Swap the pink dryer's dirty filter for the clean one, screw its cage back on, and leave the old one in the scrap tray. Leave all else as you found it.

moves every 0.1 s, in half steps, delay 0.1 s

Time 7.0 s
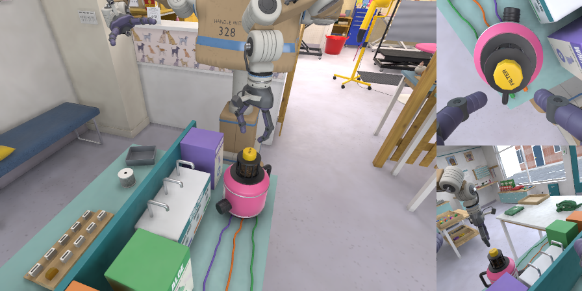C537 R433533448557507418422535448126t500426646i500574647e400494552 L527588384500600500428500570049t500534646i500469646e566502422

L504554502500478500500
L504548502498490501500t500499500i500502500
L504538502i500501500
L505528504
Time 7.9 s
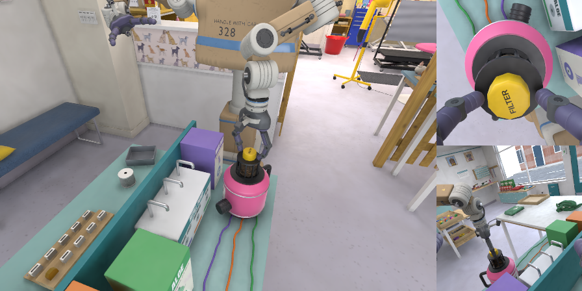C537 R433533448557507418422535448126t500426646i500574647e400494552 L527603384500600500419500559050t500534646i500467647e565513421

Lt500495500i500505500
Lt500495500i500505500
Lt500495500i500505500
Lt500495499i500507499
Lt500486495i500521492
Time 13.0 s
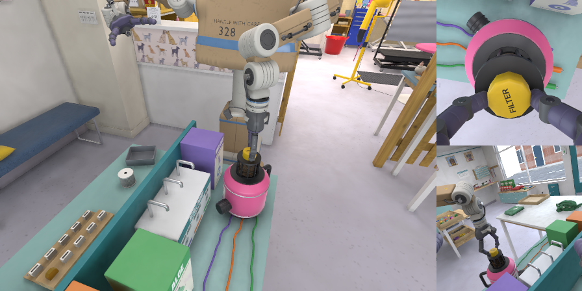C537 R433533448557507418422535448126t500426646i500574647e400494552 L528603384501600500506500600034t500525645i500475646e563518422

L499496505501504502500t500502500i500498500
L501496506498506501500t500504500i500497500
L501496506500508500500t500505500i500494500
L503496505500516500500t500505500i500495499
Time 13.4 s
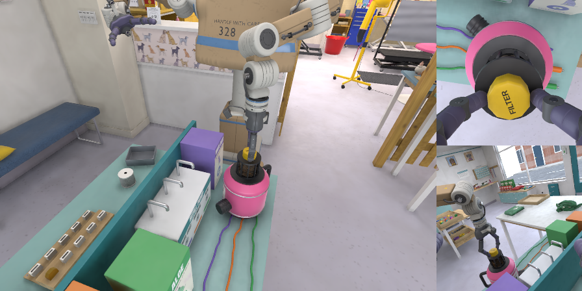C537 R433533448557507418422535448126t500426646i500574647e400494552 L527602384500600500510500600042t500530646i500471647e563517421

L505498504500550500500t500502500
L507498503500586500500i500499500
L507498503500602500500
L505496504500604500500
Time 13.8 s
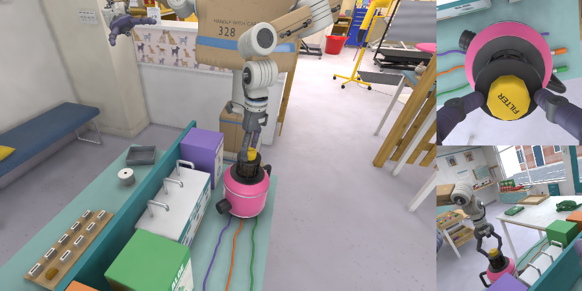C537 R433533448557507418422535448126t500426646i500574647e400494552 L527602384500600500554500584049t500533646i500467646e563516421

L505496504501606502500
L505498504501604502500
L504498502500604500500e494496501
L504496502500606500500e491502505
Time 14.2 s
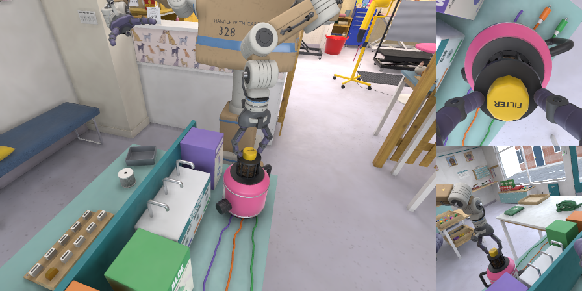C537 R433533448557507418422535448126t500426646i500574647e400494552 L527602384500600500598500521049t500533646i500467647e565512421

L504496502500604500500e492504502
L504498502500606500500e494504501
L505500504500606500500e495504503
L503498505500608500500e494504501
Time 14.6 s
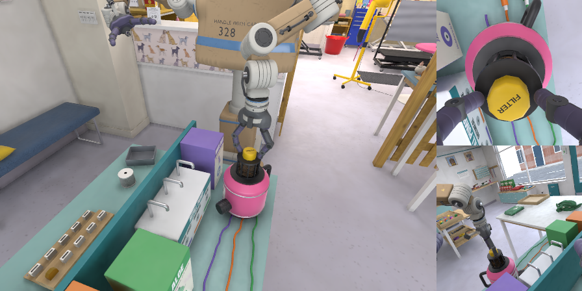C537 R433533448557507418422535448126t500426646i500574647e400494552 L527603384501600500583500444049t500533646i500467647e564512421

L504496502500606500500e494504501
L505498504500604500500e496504500
L504496502501606502500
L504496502500606500500e494498501
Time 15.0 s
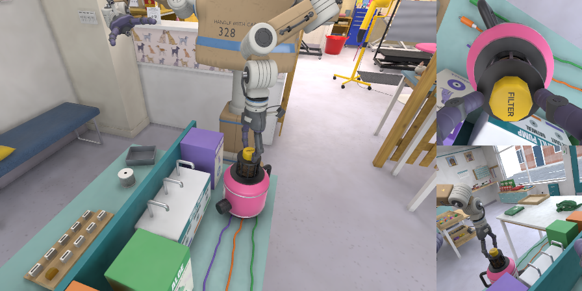C537 R433533448557507418422535448126t500426646i500574647e400494553 L527602384500600500518500402049t500533646i500467647e565512421

L502498503500606500500e492508502
L504498502500604500500e494508501
L504496502498606501500e498504504
L504496502498606501500e498500501
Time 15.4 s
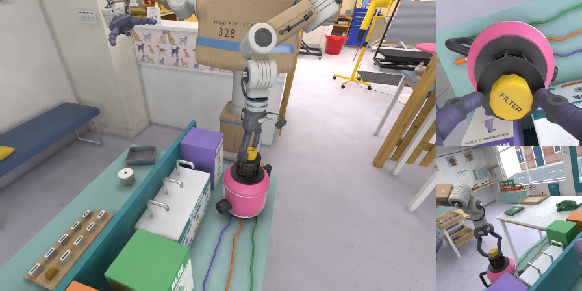C537 R433533448557507418422535448126t500426646i500574647e400495553 L527602384501600500442500418049t500533646i500467647e564512421

L505498504500608500500e495504503
L505498504500606500500e496506500
L504498502500604500500
L504498502500600500500t500495500i500505500e493504504
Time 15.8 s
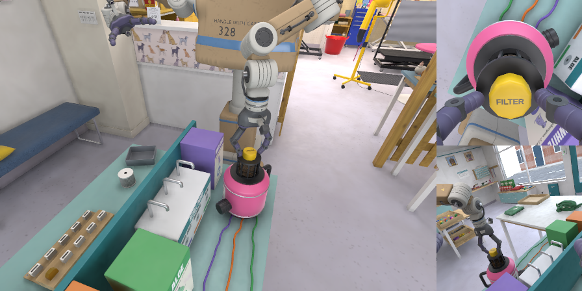C537 R433533448557507418422535448126t500426646i500574647e400494552 L527602384500600500401500485049t500533646i500467647e565512421

L504496502500582500500
L504498502500554500500t500495500i500505500
L504498502500530500500t500499500i500505500e492508502
Lt500501500i500505500
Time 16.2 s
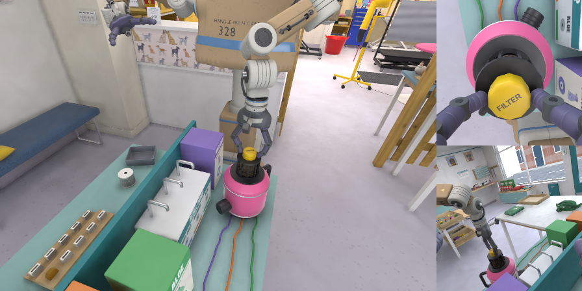C537 R433533448557507418422535448126t500426646i500574647e400494552 L527602384501600500408501538040t500528646i500472647e564511421

Lt500496499i500506498
L505498504501490502500t500489497i500514496
L503498505500452500500t500482495i500522492
L502496503500414500500i500523492
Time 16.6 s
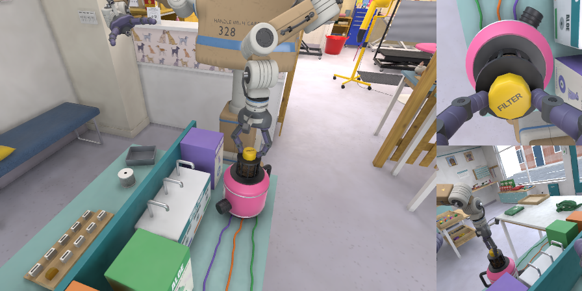C537 R433533448557507418422535448126t500426646i500574647e400494552 L527602384500600500405500532037t500528646i500475646e565512421

L504496502500398500500t500482495i500523492
L504496502500394500500i500524492
L505496504500394500500
L507496503500390500500e497504502
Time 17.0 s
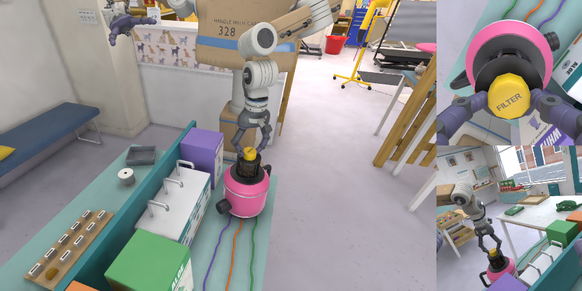C537 R433533448557507418422535448126t500426646i500574647e400494552 L527602384500600500409500457036t500526646i500474646e563516421

L507496503500392500500
L508496505499392498500e495498503
L508496505499394498500e495496503
L508496505500392500500e494502501
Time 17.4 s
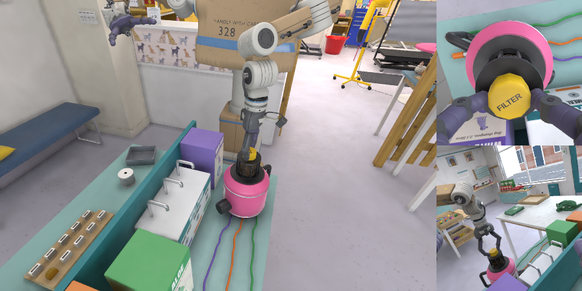C537 R433533448557507418422535448126t500426646i500574647e400494552 L527602384500600500468500405036t500527646i500475646e563516421

L508496505500390500500e493502504
L508496505500392500500e495498503
L508496505500392500500e493502504
L508496505500392500500e491504505
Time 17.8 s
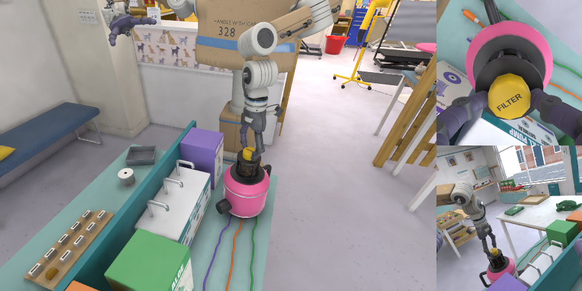C537 R433533448557507418422535448126t500426646i500574647e400494552 L527602384500600500548500412036t500527646i500474646e564516421

L507496508500394500500e493504504
L507496508500392500500e495502503
L507498508501390502500e497504502
L505496509501392502500e495504503
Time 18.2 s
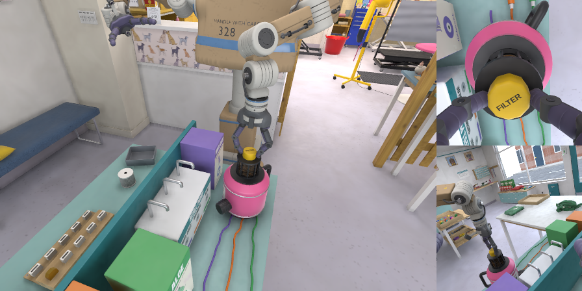C537 R433533448557507418422535448126t500426646i500574647e400494552 L527602383500600500597500474036t500526646i500474646e564516421

L505496509500392500500e493502504
L504498507502392499500e490498506
L504496507500394500500e491502505
L504496507500392500500e493500504
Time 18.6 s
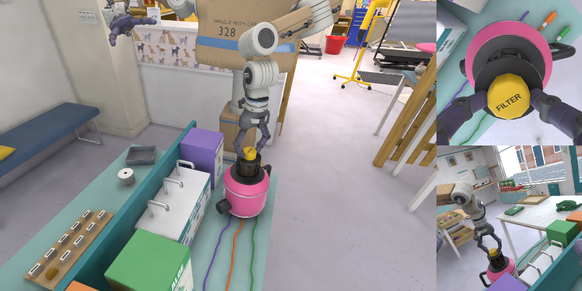C537 R433533448557507418422535448126t500426646i500574647e400494552 L527602383501600500585500553036t500526646i500474647e564516421

L504498507501392502500e498502504
L503496505501394502500e491510505
L503496505500392500500
L503496505500398500500
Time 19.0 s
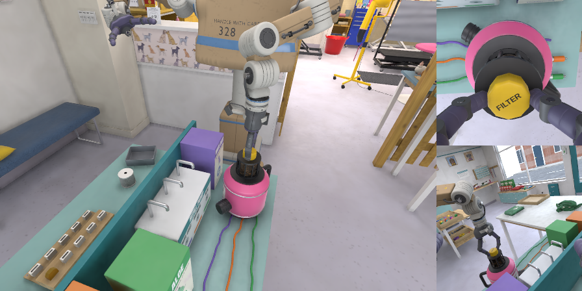C537 R433533448557507418422535448126t500426646i500574647e400494552 L527602384500600500521500598036t500526646i500474647e563517421

L503498505500436500500
hold
hold
hold
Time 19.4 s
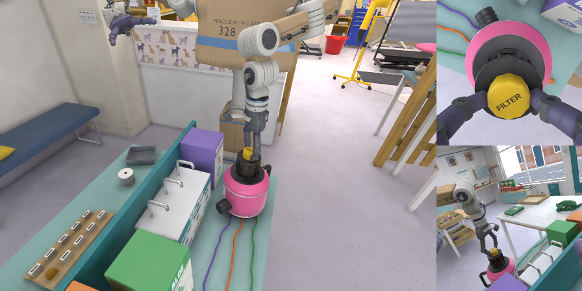C537 R433533448557507418422535448126t500426646i500574647e400494552 L527602384500600500482500598036t500526646i500474647e561519423

Lt500492498i500513497
L503496505498504501500t500499500i500501500
L503496505498508501500t500502500i500498500
L505498504500520500500t500504500i500496500
L503498505500554500500t500506500i500495500
